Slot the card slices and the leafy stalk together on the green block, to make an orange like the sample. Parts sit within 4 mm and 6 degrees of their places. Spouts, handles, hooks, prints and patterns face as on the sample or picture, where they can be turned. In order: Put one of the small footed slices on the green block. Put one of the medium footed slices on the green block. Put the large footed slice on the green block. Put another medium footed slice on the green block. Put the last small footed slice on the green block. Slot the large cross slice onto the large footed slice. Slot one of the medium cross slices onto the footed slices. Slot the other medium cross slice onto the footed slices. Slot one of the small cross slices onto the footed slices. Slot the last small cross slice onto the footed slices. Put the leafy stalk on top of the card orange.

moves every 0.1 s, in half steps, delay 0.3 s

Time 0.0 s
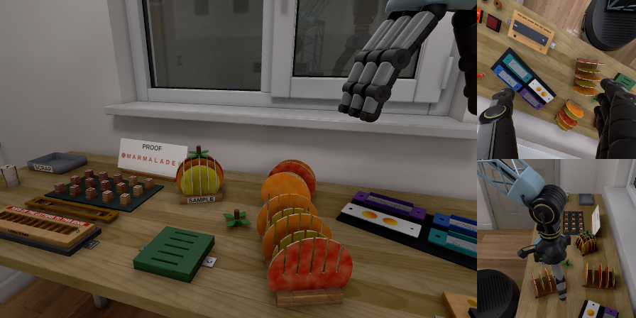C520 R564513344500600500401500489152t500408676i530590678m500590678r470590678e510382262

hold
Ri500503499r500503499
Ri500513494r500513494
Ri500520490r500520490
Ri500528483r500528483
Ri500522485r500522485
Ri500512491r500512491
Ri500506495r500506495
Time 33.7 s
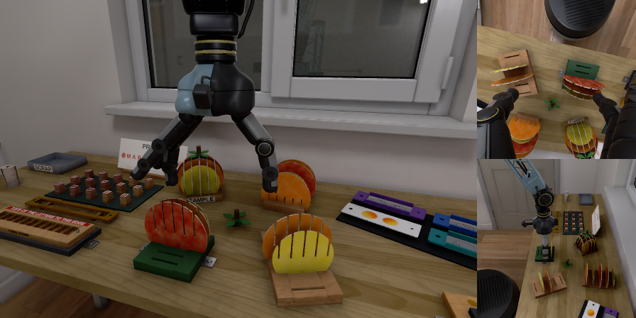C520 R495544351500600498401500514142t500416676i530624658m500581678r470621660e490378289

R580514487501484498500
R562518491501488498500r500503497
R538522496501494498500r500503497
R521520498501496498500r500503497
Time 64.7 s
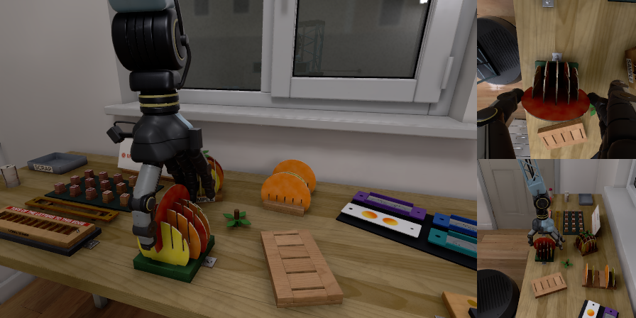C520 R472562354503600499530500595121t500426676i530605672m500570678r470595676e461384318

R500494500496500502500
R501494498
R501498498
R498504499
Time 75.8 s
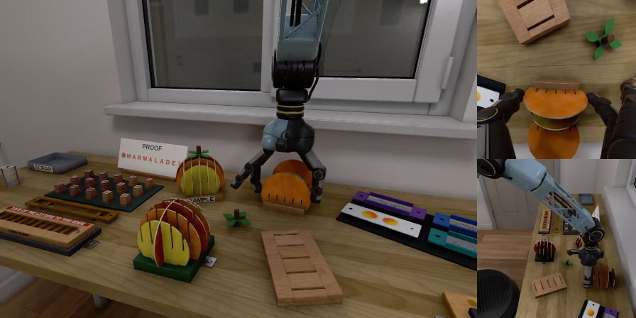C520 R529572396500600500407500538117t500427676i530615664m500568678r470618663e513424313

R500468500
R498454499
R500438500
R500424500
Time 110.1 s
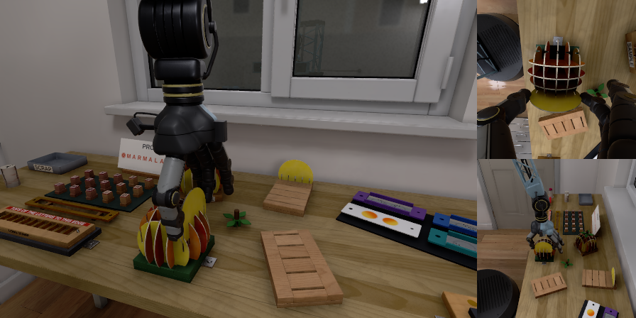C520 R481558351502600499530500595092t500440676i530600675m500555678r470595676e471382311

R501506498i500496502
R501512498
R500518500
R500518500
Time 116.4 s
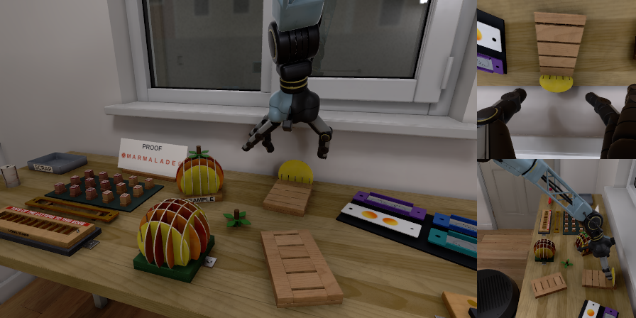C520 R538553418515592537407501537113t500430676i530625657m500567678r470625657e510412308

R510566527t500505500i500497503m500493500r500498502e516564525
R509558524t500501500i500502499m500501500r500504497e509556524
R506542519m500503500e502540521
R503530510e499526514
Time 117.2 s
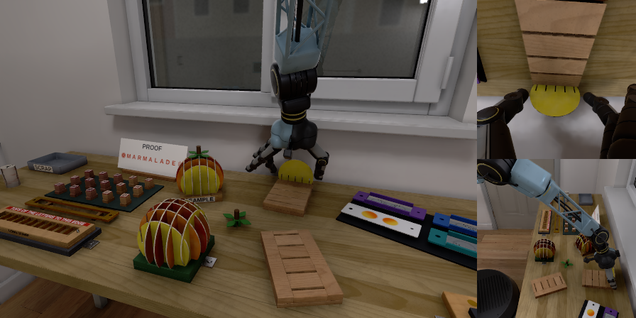C520 R541572426515592537407500537106t500434676i530625657m500563678r470622659e514430317

Rt500502500m500499500
Rt500505500m500496500
R500500500r500503497
Rm500496500
Rm500496500
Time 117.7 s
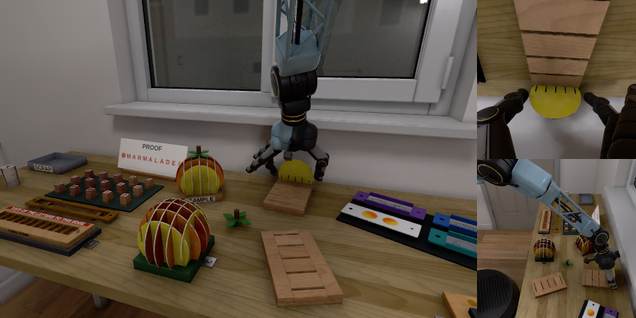C520 R541572426515591537407500537105t500435676i530625657m500563678r470622659e513430317

Rt500502500m500496500r500503497
Rm500495500
Rt500500499i500499501m500498500
Rt500501500i500496503m500496500r500501499
Rt500503500i500495505m500495500r500499501
Ri500494505r500498502
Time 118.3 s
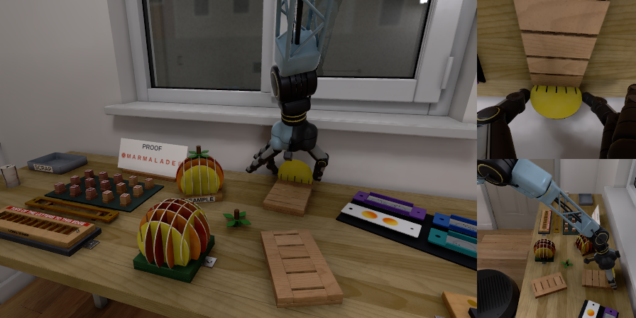C520 R541572426515591537407500537097t500438676i530625657m500558678r470621661e513430317

Rt500504500i500492506r500498501
Ri500494504r500498501
R500498500i500495504r500499501
R500488500i500496503m500495500r500495504
R498476499502498501500
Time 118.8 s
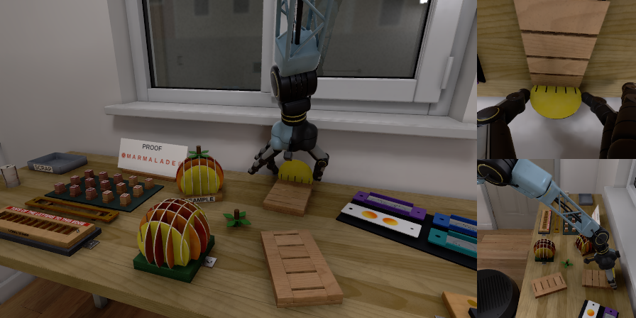C520 R541572426515591537407500537096t500438676i530618663m500557678r470618663e513430317

R497460498r500499501
R495448494500500500500
R481436486
R466430472r500501499
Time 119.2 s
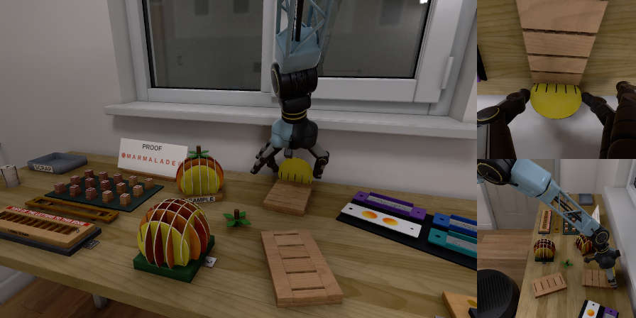C520 R541570426515591538407500537095t500439676i530612667m500557678r470614666e514429316

R456422462
R449418455499502502500
R441424449499510502500
R435432447499520502500
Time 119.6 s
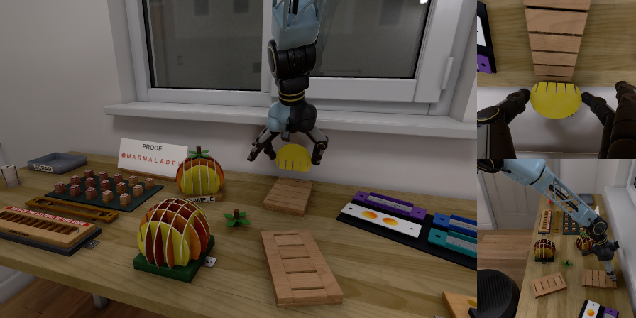C520 R537558423515591538407500537095t500439676i530611667m500557678r470616665e511417312

R432448447497530500500
R434464448497538500500
R435482447497542500500e397444518
R435494447499542502500e415458514
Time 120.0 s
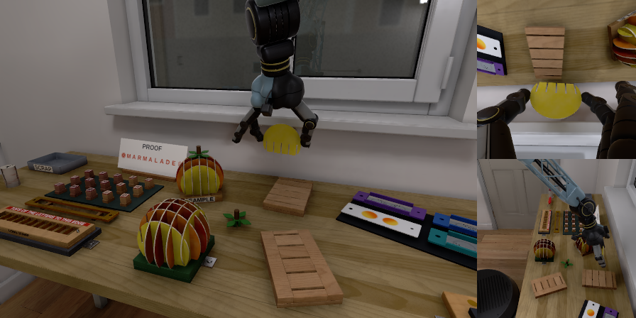C520 R526542412517591537410500543095t500439676i530611668m500557678r470613667e499397307

R438500446499540502500
R437500448497540500500
R434498448497540500500
R435500447497542500500
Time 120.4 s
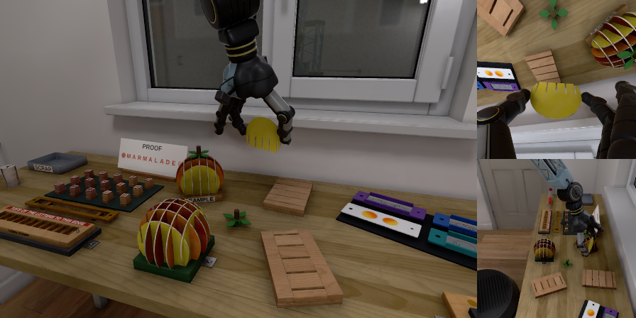C520 R512538401526592531425499566095t500439676i530611668m500557678r470613667e477384310

R438500446497542500500
R437502448497540500500
R435500449497540500500
R437500448497540500500e458488496
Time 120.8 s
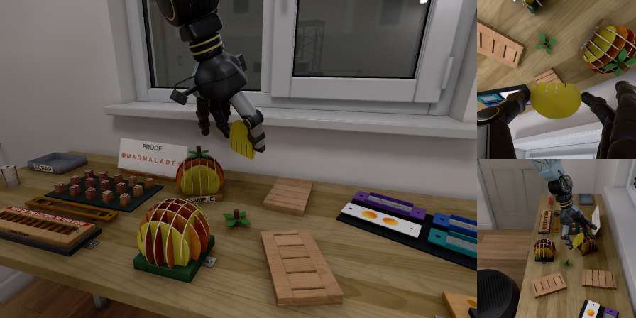C520 R500537390533592522447498585095t500439676i530611668m500557678r470613667e458378313

R437500448499540502500e465490494
R438502446499540502500e464492495
R437504448498540503500e463494500
R437508448496540502500e466498502
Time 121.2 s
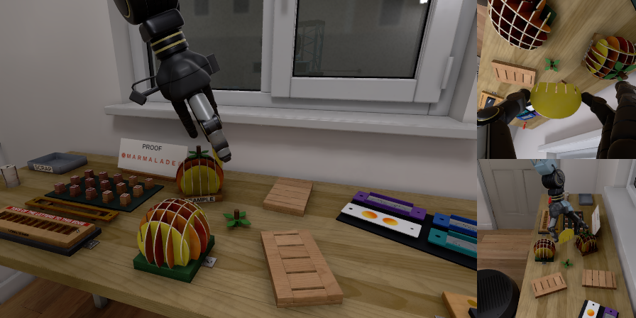C520 R488537380537592513470499595095t500439676i530611668m500557678r470613667e446375313

R439514447497540500500e469502505
R443520450499538502500e471506508
R448526459499532502500e475510516
R458532466499526502500
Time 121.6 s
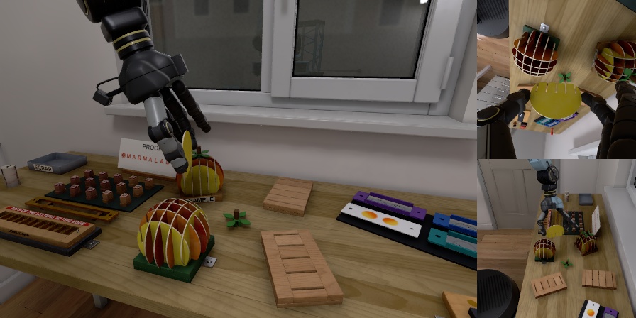C520 R474538367537593500502499600095t500439676i530611668m500557678r470613667e438373312

R474534478499516502500
R488530489499508502500
R496518495
hold
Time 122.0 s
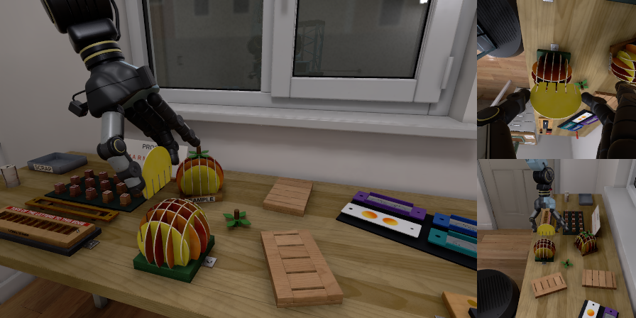C520 R463544358536593491526499597095t500439676i530611668m500557678r470613667e432375315

R499500502500500500500
hold
Rt500505500m500493500r500504496
R500502500t500509500i500498501m500487499r500503497
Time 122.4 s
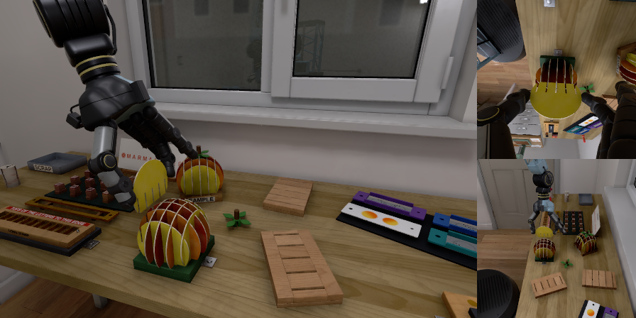C520 R461548357535593489530500596095t500439676i530611668m500557678r470613667e431378318

R499506502497500500500t500514500i500495503m500479498r500501499
R499510502t500514500i500493504r500499500
R499510502t500516500i500492505m500478499r500499500
R498514499i500492505
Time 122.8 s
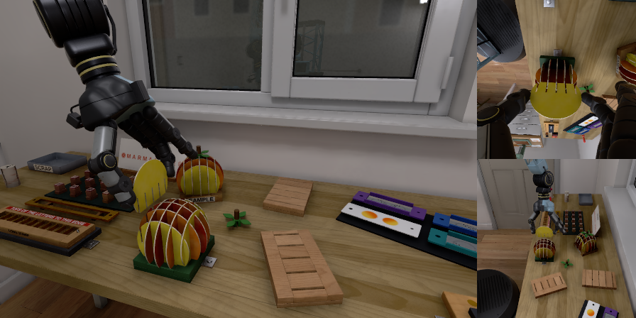C520 R461548357535593489530500595094t500439676i530611668m500557678r470612668e431378318

R498520499i500493504r500502498
R500526500
R500526500
R500526500
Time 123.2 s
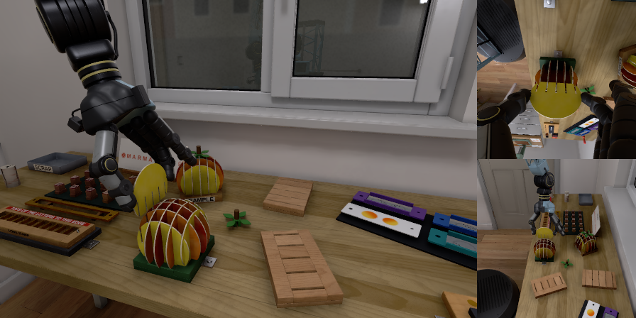C520 R461550357535593488530501595093t500440676i530602673m500556678r470604672e431380320

R502526501i500498501m500478498r500505497
R502522501
R501516498
hold
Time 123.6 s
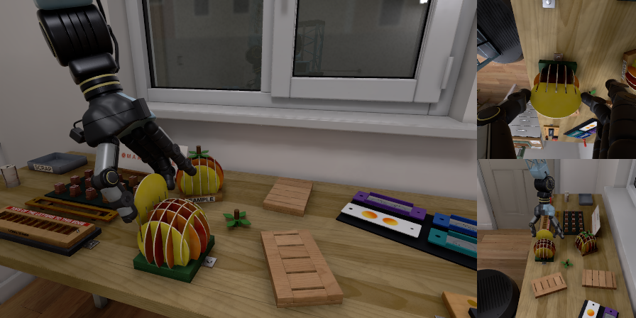C520 R461555357535593488530502595093t500440676i530598675m500556678r470602674e430383324

hold
hold
hold
R499508502
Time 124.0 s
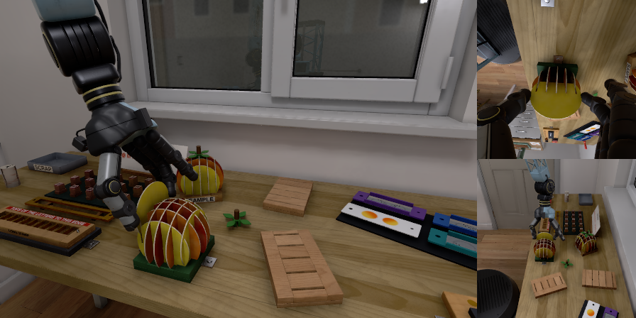C520 R461559357535593488530502595093t500440676i530597676m500556678r470607671e429386326

R497514500
R498520499
R500520500501500498500
R500518500
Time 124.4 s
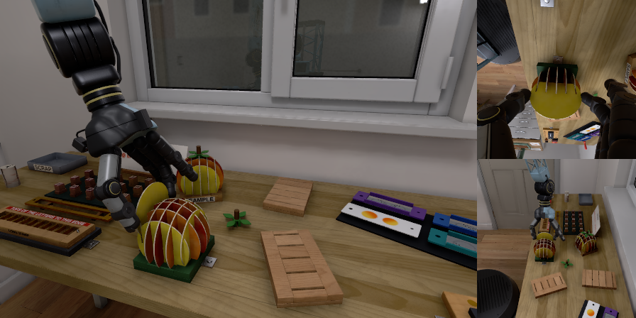C520 R461559357535593488530501595093t500440676i530597676m500556678r470607671e429386327

R500514500
hold
hold
hold
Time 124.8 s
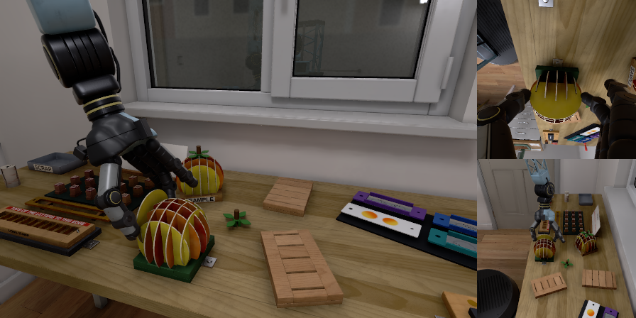C520 R461563357535593488530501595093t500440676i530597676m500556678r470607671e427389329

R500510500
R500522500
R499528502
R499528502
R500522500
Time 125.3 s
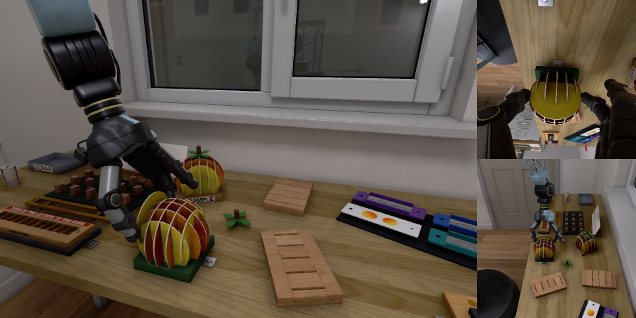C520 R461564357535593488530501595093t500440676i530597676m500556678r470607671e426390330

R500516500e507512510
R500508500e509506504
Re504502501
hold
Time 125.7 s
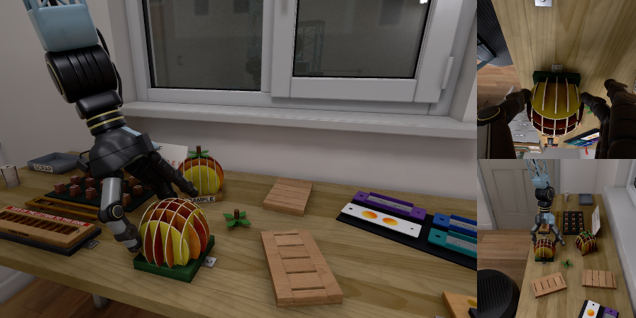C520 R461569357535593488530501595093t500440676i530597676m500556678r470607671e424395334

hold
Rt500511500m500483499
R500500500t500504500m500494500
Rt500499500m500501500
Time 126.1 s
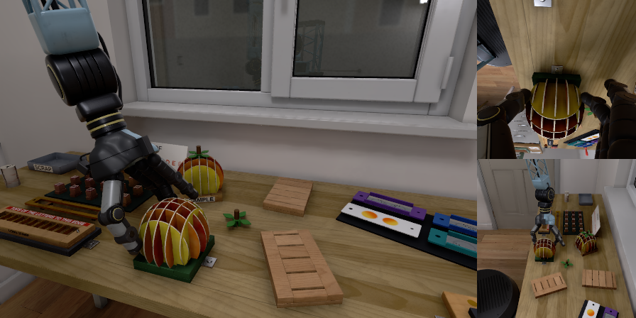C520 R461570357535593488530501595093t500440676i530597676m500556678r470607671e426395334

hold
Rt500499500m500501500
R500496500
R501484498t500497500m500503500
R501466498t500492500i500509495m500507500r500506496
R500440500t500491500i500516490m500509500r500511491
R500420503i500516490r500509493
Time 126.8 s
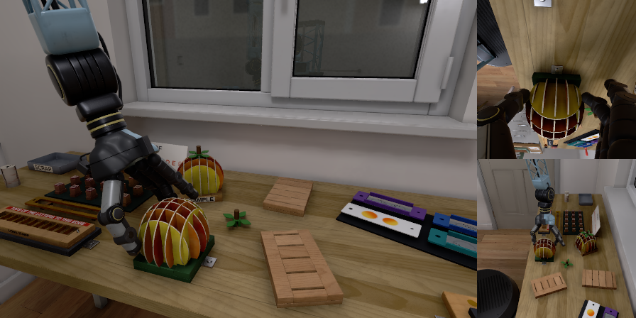C520 R461570357535593488530501595098t500438676i530597676m500558678r470607671e426395334

R502424501i500516489
R501442498i500513491r500511491
R498470499497500500500t500500499i500510492r500513490
Rt500502500i500506495
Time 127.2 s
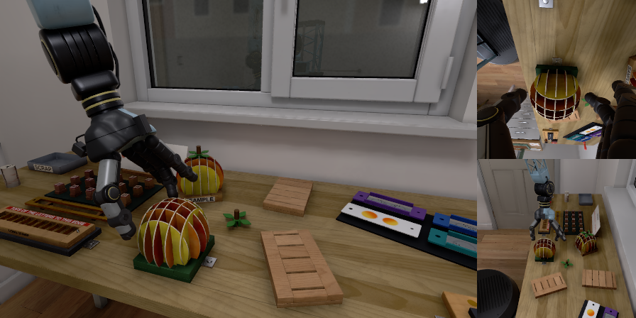C520 R461559357535593489530500595113t500430676i530609668m500566678r470612667e428386326

R502500501t500502500r500505495
Ri500505496r500503498
R502498501t500502500i500503497m500498500
R508486503500500503500t500505500m500494500
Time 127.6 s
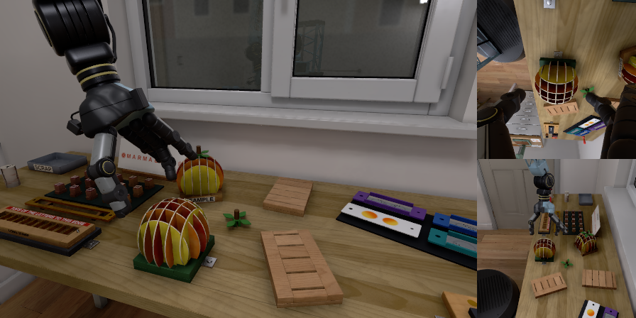C520 R461551357535593488530501595115t500429676i530621660m500567678r470622659e430380321

R518474509501498506500t500508500i500501499m500491500
R545468523503496512500t500510500m500489500e543478472
R569472539506494519500t500509500m500489500e555486476
R587482550508492523500t500507500m500489500e573496482
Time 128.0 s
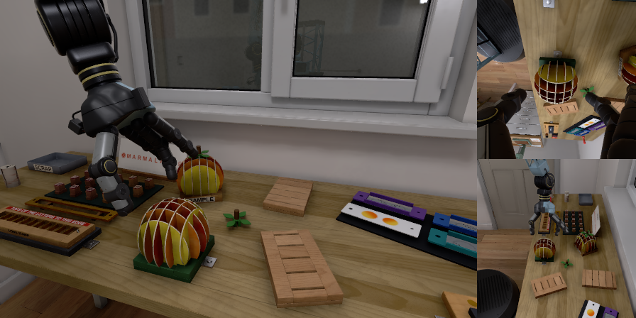C520 R461550357535593488530502596111t500431676i530624658m500565678r470625657e431380320

R593492552506490525500t500506500m500489500e589506491
R598506553508490526500t500506500m500488500e599522501
R599520554508490526500t500508500m500488500e606534509
R589544549508490523500t500508500m500488500e611552515
